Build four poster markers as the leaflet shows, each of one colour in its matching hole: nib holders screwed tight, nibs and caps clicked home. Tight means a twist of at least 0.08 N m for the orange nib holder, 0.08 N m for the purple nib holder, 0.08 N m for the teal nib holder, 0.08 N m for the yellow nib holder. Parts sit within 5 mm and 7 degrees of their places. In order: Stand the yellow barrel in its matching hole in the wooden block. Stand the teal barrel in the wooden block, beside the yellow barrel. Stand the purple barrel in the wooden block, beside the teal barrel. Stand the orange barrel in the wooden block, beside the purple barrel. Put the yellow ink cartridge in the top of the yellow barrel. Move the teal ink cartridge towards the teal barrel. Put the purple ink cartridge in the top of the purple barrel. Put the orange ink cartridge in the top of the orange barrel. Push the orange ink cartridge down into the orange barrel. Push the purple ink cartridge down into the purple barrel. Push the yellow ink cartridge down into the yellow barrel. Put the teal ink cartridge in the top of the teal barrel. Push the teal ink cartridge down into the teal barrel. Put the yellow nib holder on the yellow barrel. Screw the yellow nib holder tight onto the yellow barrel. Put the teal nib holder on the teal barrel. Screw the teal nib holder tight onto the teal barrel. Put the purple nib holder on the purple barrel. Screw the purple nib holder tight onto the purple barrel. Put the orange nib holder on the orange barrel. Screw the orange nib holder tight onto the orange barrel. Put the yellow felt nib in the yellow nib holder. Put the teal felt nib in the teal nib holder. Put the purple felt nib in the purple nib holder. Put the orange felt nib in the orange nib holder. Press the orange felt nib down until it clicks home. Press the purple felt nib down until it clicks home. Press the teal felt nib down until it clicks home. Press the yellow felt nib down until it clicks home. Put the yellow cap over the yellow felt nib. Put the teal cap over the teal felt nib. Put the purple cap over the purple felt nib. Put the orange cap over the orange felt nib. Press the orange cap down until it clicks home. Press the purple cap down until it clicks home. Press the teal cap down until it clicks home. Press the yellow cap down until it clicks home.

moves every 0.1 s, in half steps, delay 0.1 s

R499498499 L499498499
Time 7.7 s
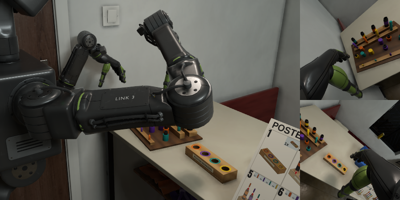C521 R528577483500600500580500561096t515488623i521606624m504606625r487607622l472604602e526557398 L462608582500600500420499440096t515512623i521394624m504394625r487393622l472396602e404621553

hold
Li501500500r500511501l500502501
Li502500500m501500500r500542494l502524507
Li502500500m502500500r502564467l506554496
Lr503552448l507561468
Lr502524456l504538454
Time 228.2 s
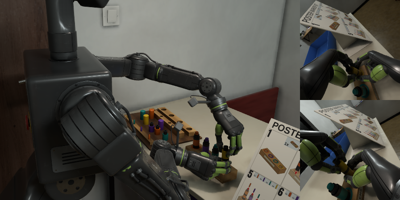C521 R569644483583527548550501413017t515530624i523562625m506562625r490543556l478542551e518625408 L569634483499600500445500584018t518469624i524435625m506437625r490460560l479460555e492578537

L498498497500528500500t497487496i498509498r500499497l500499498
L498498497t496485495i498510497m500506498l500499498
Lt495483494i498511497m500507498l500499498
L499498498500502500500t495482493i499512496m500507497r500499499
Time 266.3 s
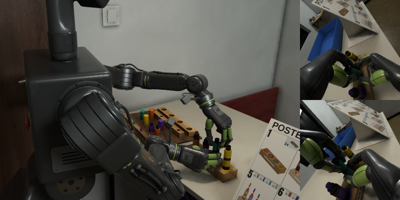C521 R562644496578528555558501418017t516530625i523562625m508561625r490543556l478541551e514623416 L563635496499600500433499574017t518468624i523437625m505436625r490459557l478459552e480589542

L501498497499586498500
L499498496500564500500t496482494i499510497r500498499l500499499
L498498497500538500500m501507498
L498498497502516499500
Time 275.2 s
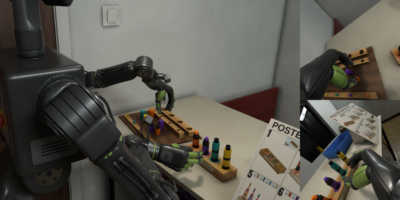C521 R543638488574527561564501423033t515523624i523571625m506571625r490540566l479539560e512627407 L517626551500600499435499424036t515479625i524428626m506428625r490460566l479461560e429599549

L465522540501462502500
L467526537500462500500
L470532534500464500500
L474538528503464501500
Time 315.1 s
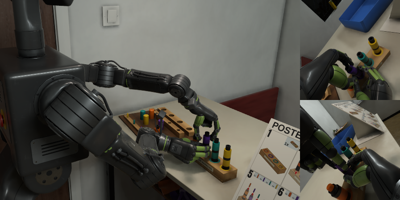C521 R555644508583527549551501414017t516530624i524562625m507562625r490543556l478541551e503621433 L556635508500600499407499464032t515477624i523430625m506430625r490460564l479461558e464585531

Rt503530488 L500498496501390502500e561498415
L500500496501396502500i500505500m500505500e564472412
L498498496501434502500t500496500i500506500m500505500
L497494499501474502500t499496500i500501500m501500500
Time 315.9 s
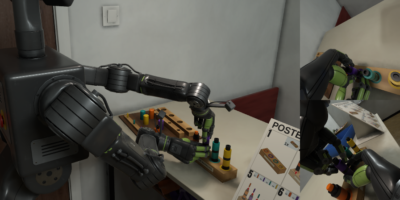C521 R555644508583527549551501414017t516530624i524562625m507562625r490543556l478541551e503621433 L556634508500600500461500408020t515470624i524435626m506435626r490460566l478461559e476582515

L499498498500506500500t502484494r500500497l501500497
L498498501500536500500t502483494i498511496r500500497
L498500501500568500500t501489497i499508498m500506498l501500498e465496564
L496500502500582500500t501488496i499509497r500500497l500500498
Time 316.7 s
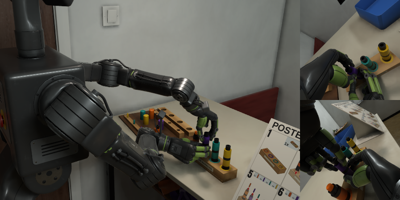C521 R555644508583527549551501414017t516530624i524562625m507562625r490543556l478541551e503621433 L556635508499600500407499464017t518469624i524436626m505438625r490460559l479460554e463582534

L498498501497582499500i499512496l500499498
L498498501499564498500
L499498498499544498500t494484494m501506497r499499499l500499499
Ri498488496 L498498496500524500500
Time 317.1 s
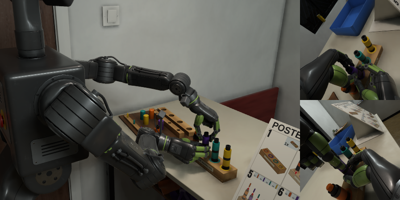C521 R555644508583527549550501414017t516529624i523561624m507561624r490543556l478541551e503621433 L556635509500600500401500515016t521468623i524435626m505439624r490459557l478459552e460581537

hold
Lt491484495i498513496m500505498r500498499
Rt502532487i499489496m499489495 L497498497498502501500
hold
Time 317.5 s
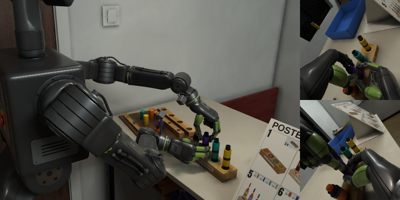C521 R555644508583527548550501414017t517529625i523561624m507560624r490543556l478541551e503621433 L556635508500600500402500521016t521469624i524435626m505439624r490457556l478458551e461581537

L497498499t490484494m501505498
L499498498500500500500t494487496i499510497m501504498
L499498498500490500500t497495499i500504499m500502500
L498498496500478500500t500501500i500499500m500499500
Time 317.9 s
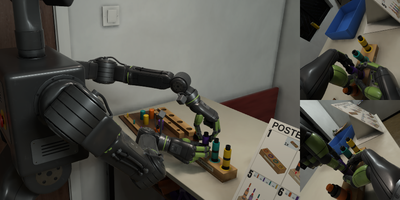C521 R555645508583527548550501414017t517529625i524561624m507560624r490543556l478541551e503621433 L556635509500600499402500520017t521469624i524435626m506439624r490457556l478458551e461581537

L497496497500470500500t500503500i500497500m500497500
Rt501526491i498491498m499491497 L497496497500468500500t500505500i500495500m500495500
Rt500510498i499496499m500496499 L498496496500474500500t497509500i500493499m500490500r500501502l500500502
R499498498t501498500i500500499m500500499e507492501 L498494496500482500500t496507500m501489500r500502506l500501503
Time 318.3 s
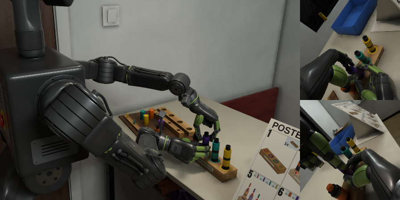C521 R555644508583527549551501414017t516530624i524563625m507562625r490543556l478541551e503621433 L556635508500600499400500498025t521473624i524431626m505435625r490457556l478458551e461581537

Rt501496500i500502499m500501499e510490503 L499480498t495504500i500497500m501493500r500502504l501502506
Rt501495500i500504500m500504499 L500462500m501498500r500502506
Rt500493500i500509501m500508501r500499502l501498502e508494503 L503442514500498500500i500501500r500501505l500500503
R496496495t499496500i500506501r500498506l501498505 L506430532502494499500m500501500r500501505l500500502
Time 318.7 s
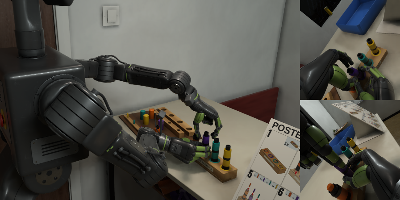C521 R555644508583527549551501414025t517525625i523565624m507565624r490543556l478541551e505619434 L556630508499600499400499493037t516478624i524427625m506426625r490459562l479460557e461578537

R485492489r500498504l500499504e514494497 L511442560500492500500r500500502l500500502
R472490483t499501499r500497504l500501504e513500488 L514462583500492500500r500500501l501501502
R455484479500498500500r500499505l500500504e506510483 L510476599500490500500
R438482480500496500500t499501500l501499504e497516482 L502486601500490500500
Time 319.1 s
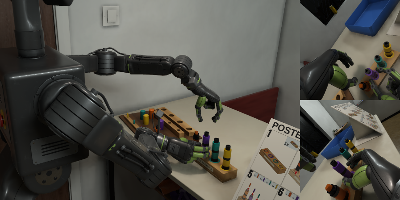C521 R551643506582527550551501414033t516522624i524570625m507571625r490540561l478540556e507620431 L559619523500600499401500487036t516479624i524428625m506427625r490460566l479461559e460573539

R440484507500494500500e484506504 L489492601502490499500
R452492537500492500500r500500502e473496530 L475500599502490499500
R469498545500492500500r500500501e474492537 L455508592500490500500
R485500536500494500500e482490529 L440514580500490500500
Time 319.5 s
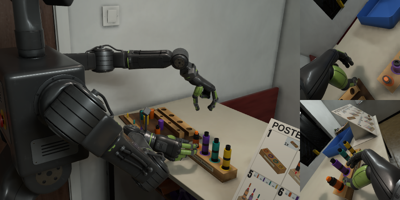C521 R539641509580528554556501417033t515523624i524570625m507571625r490540566l479539559e503620434 L556619545500600499402499479036t516479624i524428625m506427625r490460566l479461559e454573544

R508504531 L423518561500490500500
R531510528 L412522544500490500500
R535510523 L405528528500490500500e408508544
R528506515500498500500 L405532515500490500500e411508536
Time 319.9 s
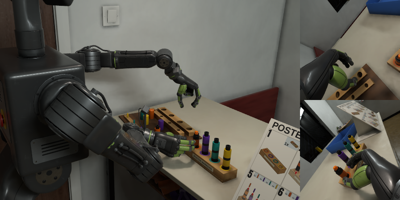C521 R543643517579528555557501418033t515523624i524570625m507571625r490540566l479539559e501617440 L539623558500600499404500472036t516479624i524428625m506427625r490460566l479461559e436575554

R516502507 L405538506501490502500
L409546498501490502500
L422552495500492500500
L439556492500492500500
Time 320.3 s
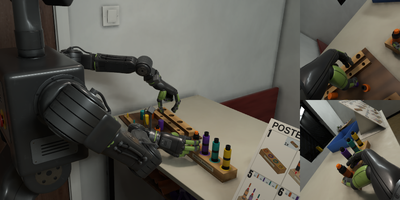C521 R545644519579528555558501418033t515523624i524570625m507571625r490540566l479539559e501616441 L519633559500600499406500465036t516479624i524428625m506427625r490460566l479461559e418579559

L463552493
L485540495
L497522497501498502500
L499506498
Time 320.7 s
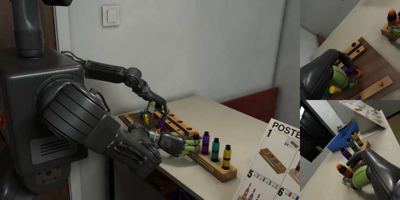C521 R545644519578528555558501418033t515523624i524570625m507571625r490540566l479539559e501616441 L512643559500600499407499462036t516479624i524428625m506427625r490460566l479461559e414582559

L499498498500500500500
hold
hold
Le498512496
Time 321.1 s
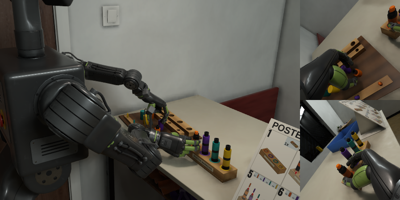C521 R545644518578528555558501418033t515523624i524570625m507571625r490540566l479539559e501616441 L512644559499600499408499462036t516479624i524428625m506427625r490460566l479461559e414582559

Le499530492
Le497542488
Le496546484
Le498544484
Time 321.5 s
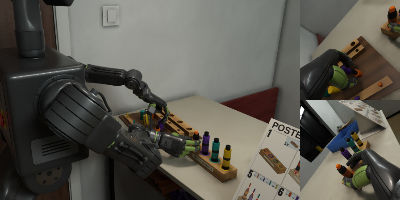C521 R545644518578528555558501418033t515523624i524570625m507571625r490540566l479539559e501616441 L512644559499600499408499462036t516478624i524428625m506427625r490460566l479461559e413590556

Le501546480
Le500548478
L499498498e504546477
Le505546474
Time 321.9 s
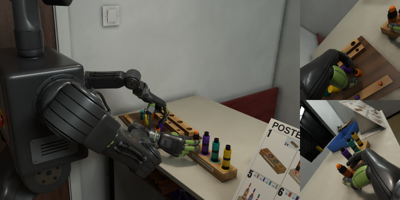C521 R545644518578528555558501418033t515523624i524570625m507571625r490540566l479539559e501616441 L512643559500600499408499462036t516478624i524428625m506427625r490460566l479461559e413600552

Le508546473
L496498500500498500500
Le504514490
hold
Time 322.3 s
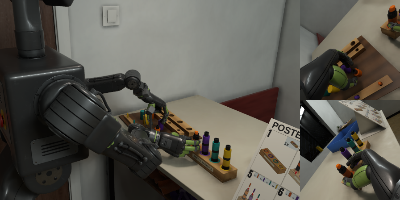C521 R545643519578528556558501418033t515523624i524570625m507571625r490540566l479539559e501616441 L511644559500600499408499461036t516478624i524428625m506427625r490460566l479461559e414606548

hold
hold
L503498497502502499500
L505504496
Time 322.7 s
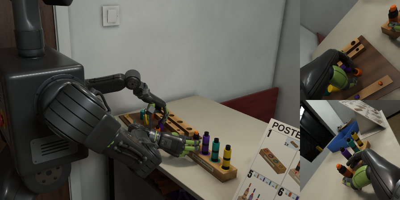C521 R545644518578528555558501418033t515523624i524570625m507571625r490540566l479539559e501616441 L512644559500600499408499461036t516478624i524428625m506427625r490460566l479461559e414607548

L503514497
L501526497
L501532497
L499532498t499496500i500504500m500504500
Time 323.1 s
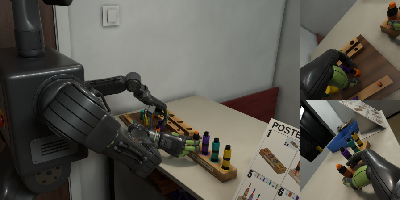C521 R545644518578528555558501418033t515523624i524570625m507571625r490540566l479539559e501616441 L513648559500600500408500462036t516478624i524428625m506427625r490460566l479461559e415608546

L498522496
L499512498i500504500
Lt500497500i500504500m500504500
Lt500497500i500504500
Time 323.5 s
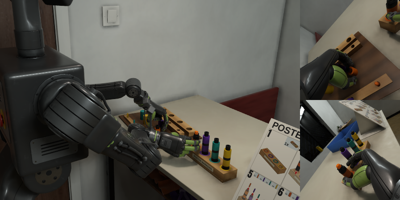C521 R545644518578528555558501418033t515523624i524570625m507571625r490540566l479539559e501616441 L513653559500600500408500462028t515475624i524432625m506431625r490460566l479461559e414610545

Lt500497500i500504500m500504500
Lt500497500i500504500m500504500
Lt500497500i500504500
Lt500501500i500502500m500504500
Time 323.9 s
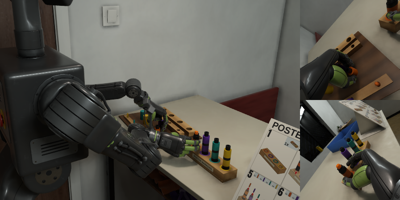C521 R545644518578528555558501418033t515523624i524570625m507571625r490540566l479539559e501616441 L513653559500600500408500462021t515472624i524436625m506436625r490460566l479461559e414610545

Lt500499500i499500500m500499500
Lt501492498i499503499m500502499r500500499l500500499
Lt502485496i499505498m500504498r500500497l500500497
L501496497t501487497
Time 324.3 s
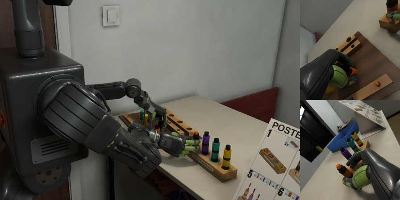C521 R545644518578528555558501418033t515523624i524570625m507571625r490540566l479539559e501616441 L513653559500600500408500462020t515471624i524437625m506436625r490460565l479461559e414610545

Li499506498m500506498r500500497
Li499507498r500500497l501499498
Ll501499498
Lt501488497r500500497l501499498
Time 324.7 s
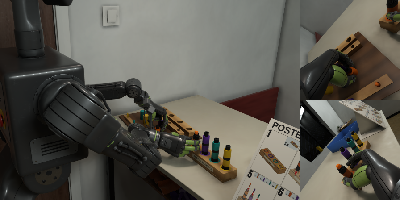C521 R545644518578528555558501418033t515523624i524570625m507571625r490540566l479539559e501616441 L513653559500600500408500462018t515470624i524437625m507437625r490460562l479460556e415610545

R502500499 L499486498500496500500r500500497l500500498
R508502503 L501468497498490501500l500500498
R511502506 L505450491497480499500r500499497l500500498
R510500504 L512440482496470500500
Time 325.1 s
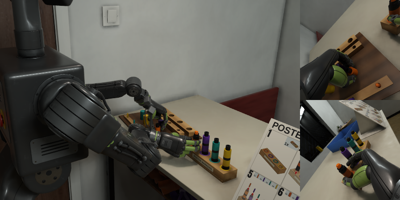C521 R546644519578528556558501418033t515523624i524570625m507571625r490540566l479539559e500616442 L513648559500600499410499457018t515470624i524438625m507437625r490460559l479460553e416609546

R506500500 L522438474496466500500
L530440466495464498500t502487496r499499499l500499499
Rt500505500i500496500m500495500 L533448463496464500500t502486496i498507498m499507498
L537454459496464500500r500499499
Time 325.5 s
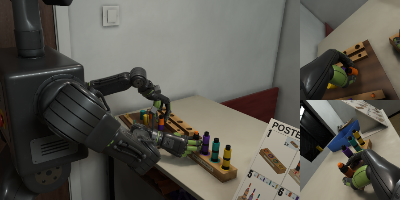C521 R548645520578528556558501418033t515523624i524570625m507570625r490540566l479539559e500615442 L518636553502600495424498436018t515470624i524438625m507437625r490459557l479459552e427609543

Rt500505500m500495500 L540460456496464500500r500498499l500499499
Rt500505500i500496500m500495500 L541464451496464500500
R499496498t500505500m500495500 L543468450495464498500
Rt500500499i500496500m499500500 L543472450495464498500e572484464
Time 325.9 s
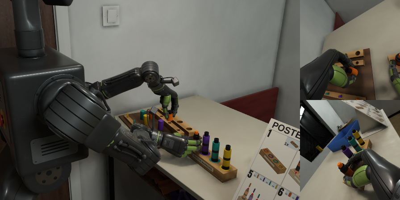C521 R548645520578528555558501418022t515528625i524565625m507565626r490540566l479539559e500615442 L527628544504600492444496417018t515470624i523437625m506437625r490457556l478458551e443607536

Rt500499499i500496500 L543476450496464500500e573478462
Rt500507499i500499500m499496499 L544478448496464500500e571470463
Rt502520495i499495498m500490497r500501498l500501498 L547482446495464498500e566460467
Rt503530489i498490496m500486494r500500497l501500497 L547486446495464498500e564452467
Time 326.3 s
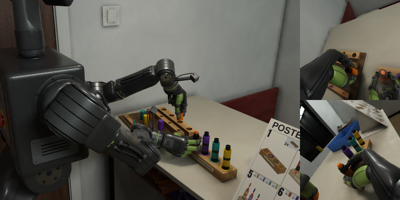C521 R548644520578528555558501418020t515528624i524563625m506564626r490540566l479539559e500615443 L537624533507599490468493405018t515470624i523437625m506437625r490457556l478458551e457601529

Rt504532487i498486495m499484493r500500497l501500497 L546494449496464500500t502485496i499509498m500507497e561450464
Ri498485495r500500497l501500497 L544502450496464500500e560460450
Rt503529488r500500497 L535512458495470498500e543476452
Rr500500497l500500498 L519524473497480497500t502485495i499508497e526486472
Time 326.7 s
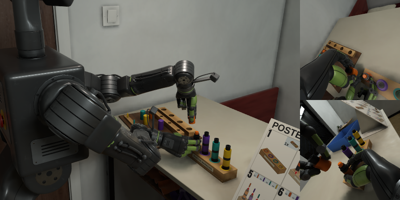C521 R548644520579528555558501418017t515531624i523564625m505563625r490540562l479539556e500615442 L547623523511599489494490401018t515470624i524438625m506437625r490457556l478458551e469593520

Rt503530488m500484493r500500497l500500498 L506524489499490498500e509496490
L501510497e503500497
Rr500501498l500501498 Le502498499
hold
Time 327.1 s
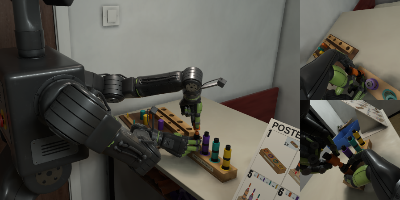C521 R548644520578528555558501418017t515531624i523563625m505563625r490540559l479539553e500615442 L549627521512599489501489401017t515470624i524438625m506437625r490457556l478458551e470592518

L497498499500500500500
R499498498r500501498l500501499 L499502498
L499506498501500502500
L501510497503500503500e506490498
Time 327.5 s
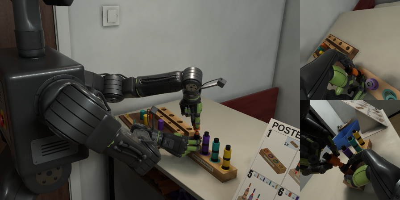C521 R548644520578528555558501418017t515531624i523563625m505563625r490541557l478541552e500615442 L549628521512599489501489401017t515470624i524438625m506437625r490457556l478458551e470592518

Rr499502499l500501499 L501512497503500503500e506488500
L499510498503500503500e504490500
L497510499501500502500e503494501
L499504498e503494501
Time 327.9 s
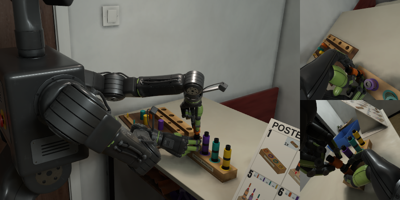C521 R548644520578528555558501418017t515531624i523563625m505563625r490543556l478542551e500615442 L549631521510599491501491400017t515470624i524438625m506437625r490457556l478458551e471591519

L500502496e504492500
L504500494503500503500e510484494
L506498493511500511500e520470481
L505500491515500516500e528464469
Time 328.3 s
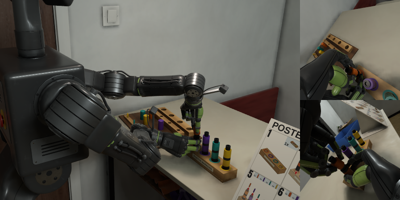C521 R548644520578528555558500418017t515531624i523563625m505563625r490543556l478542551e500615442 L550632520508599493502493400017t515470624i524438625m506437625r490457556l478458551e473587517

Rt502529488 L503500492516500517500e528466463
L500500496512500513500
L499500498507500506500e511484485
hold
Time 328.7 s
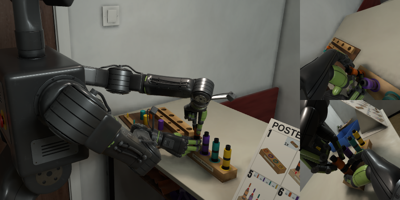C521 R548644520578528555558501418017t515531624i523564625m505563625r490543556l478542551e500615442 L550633520497600503502503400017t515470624i524438625m506437625r490457556l478458551e477582512

hold
hold
hold
L499498498500538500500e476500547
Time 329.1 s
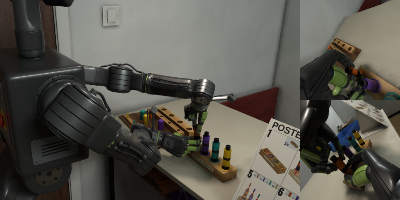C521 R548644520578528555558501418017t515531624i523563625m505563625r490543556l478542551e500615442 L550633520497600503502503400017t515470624i524438625m506437625r490457556l478458551e477581512

L497498499500576500500
L494498502498596501500
L496500500497604499500e432500594
L497500499497610499500
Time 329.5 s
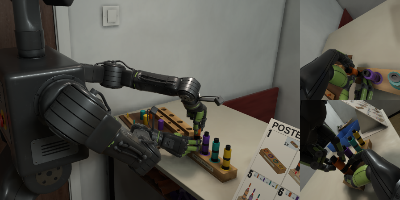C521 R548644520578528555558501418017t515531624i523563625m505563625r490543556l478542551e500615442 L550633520499600503441502419017t515470624i524438625m506437625r490457556l478458551e466582531

L497498499500612500500
L497498499499606498500e443494556
L497500499497594499500
L500500500497586499500
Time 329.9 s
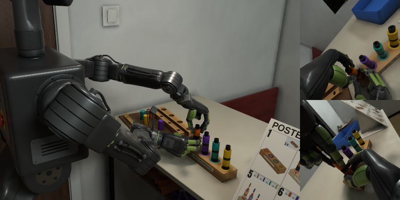C521 R548644520578528555558500418017t515531624i523563625m505563625r490543556l478542551e500615442 L549633520501600502401502483017t515470624i524438625m506437625r490457556l478458551e454580543

L500498500500580500500t500485496m500507497
L501498502500576500500
L501498502499574498500
L500498500499576498500
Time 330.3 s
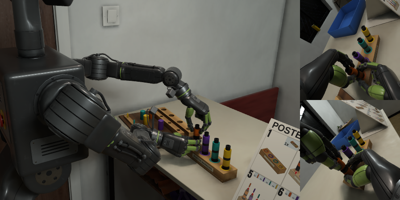C521 R548644520578528556558500418017t515531624i523563625m505563625r490543556l478542551e500615443 L550633520502600500408502539017t515470624i524438625m506437625r490457556l478458551e453581543

L499498498500578500500
L501498497499572498500t501489497i499505499m500505498
L498498496499544498500t500497499i500502499m500502499
Lt500501500i500499500m500499500
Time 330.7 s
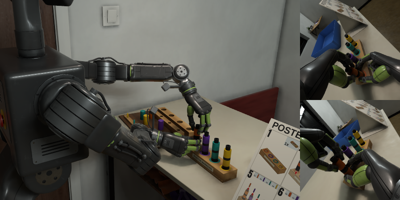C521 R548644520578528555558501418017t515531624i523563625m505563625r490543556l478542551e500615443 L550633520503600498436504577018t515470624i524437625m506437625r490457556l478458551e461582536

L497498499502498499500t500503500i500497500m500497500
L499496498502482499500t500505500i500495500m500495500
Rt502529488m500483492 L499498498501454502500e473496530
L497498499500434504500i500497500r500501501l500501501
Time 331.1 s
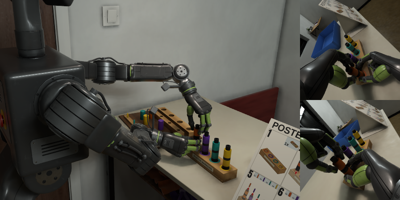C521 R548644520579528555558500418017t515531624i523563625m505563625r490543556l478542551e500615442 L550633521502600499425502566028t515475624i525433625m506432625r490457556l478458551e458582539

L497496499499426503500m500498500r500501502
L498496496499424503500i499499500r500502506l501502505
L500498494499424503500i499499500r500501504l501501504e490506506
L500498494499422503500r500501507l501501506
